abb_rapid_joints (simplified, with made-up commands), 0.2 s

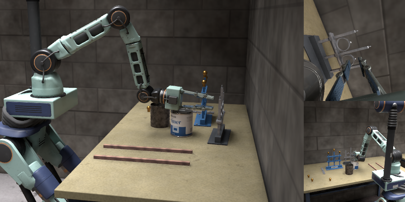R joints -10 54 6 113 20 -75 81, 715 86 159, 99 -9 -8, 8 -1 100, 31. Torso joints 291. Base. Camera 751 -1495 533, -17 96 -23, 98 18 0
MoveAbsJ [-10.0,54.3,6.2,113.2,20.0,-75.1,81.0], v10, fine, tool0;
g_MoveTo 31.0;
Set_torso [291.1];
Set_base [0.0,0.0,0.0];

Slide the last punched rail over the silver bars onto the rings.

MoveAbsJ [-10.2,53.7,6.5,115.1,20.4,-76.7,81.2], v60, fine, tool0;
